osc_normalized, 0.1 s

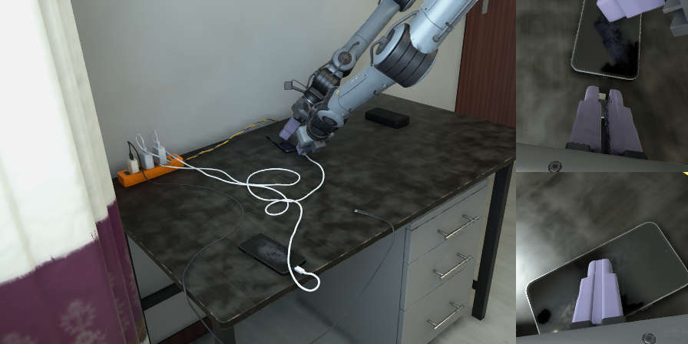R 526 -246 777, 63 15 -77, 23 -97 0, 0. L 463 -144 774, 36 -61 -71, -86 -51 0, 10. Base. Camera 372 1197 1380, 15 -88 -45, -99 -14 -7

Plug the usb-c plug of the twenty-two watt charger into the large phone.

[0.000, 0.000, 0.000, 0.000, 0.000, 0.000, 1.00, 0.012, -0.026, -0.008, 0.003, 0.005, -0.030, 1.00, 0.000, 0.000, 0.000]
